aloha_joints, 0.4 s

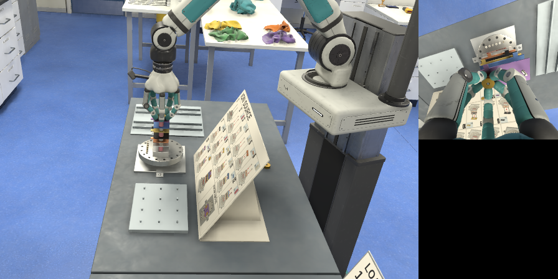R joints 12 30 105 0 45 166, 574 -105 192, 0 0 -100, -100 -4 0, 22, tips 0 -19 147, 17 -6 146, 11 16 146, -11 16 147, -18 -6 146. Torso joints 803. Base. Camera 911 1027 793, -35 -79 -50, -93 37 8
[0.204, 0.527, 1.835, 0.003, 0.778, 2.900, 0.14, 0.000, -0.019, 0.147, 0.017, -0.006, 0.146, 0.011, 0.016, 0.146, -0.011, 0.016, 0.147, -0.018, -0.006, 0.146, 0.803, 0.000, 0.000, 0.000]

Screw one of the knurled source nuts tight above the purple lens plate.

[0.203, 0.525, 1.836, 0.001, 0.781, 2.332, 0.17, 0.000, -0.021, 0.146, 0.020, -0.006, 0.146, 0.012, 0.018, 0.146, -0.014, 0.018, 0.146, -0.021, -0.007, 0.146, 0.803, 0.000, 0.000, 0.000]
